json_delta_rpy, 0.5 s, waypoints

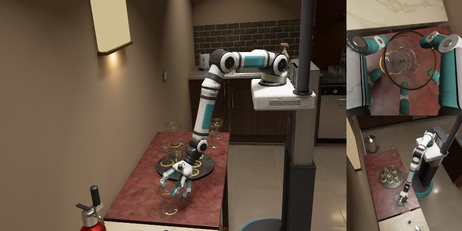R 557 477 106, 50 48 -72, 49 -84 -22, 92, tips 0 -54 147, 50 -16 147, 32 44 147, -31 43 147, -51 -17 147. Camera 247 1717 954, 20 -92 -35, -98 -18 -8

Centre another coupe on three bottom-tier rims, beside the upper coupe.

{"arm": {"position": {"x": 0.1, "y": -0.1, "z": -0.1}, "grip": 0.37, "thumb": {"thumb_x": 0.0, "thumb_y": 14.7, "thumb_z": -2.8}, "index": {"index_x": -19.2, "index_y": 6.3, "index_z": -4.1}, "middle": {"middle_x": -11.0, "middle_y": -15.9, "middle_z": -3.8}, "ring": {"ring_x": 11.9, "ring_y": -16.2, "ring_z": -4.2}, "little": {"little_x": 19.4, "little_y": 6.3, "little_z": -4.1}}}
